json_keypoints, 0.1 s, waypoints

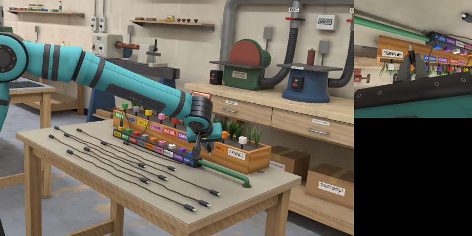R 770 -411 114, 72 20 -66, -41 90 -18, 13. Camera -398 -1068 505, 81 55 -22, 57 -82 6
{"arm": {"points": [682.7, -434.4, 193.3, 776.2, -425.4, 116.8, 763.0, -396.3, 111.0]}}

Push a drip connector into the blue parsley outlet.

{"arm": {"points": [687.5, -359.6, 163.5, 795.3, -349.0, 110.9, 791.0, -329.0, 110.1]}}
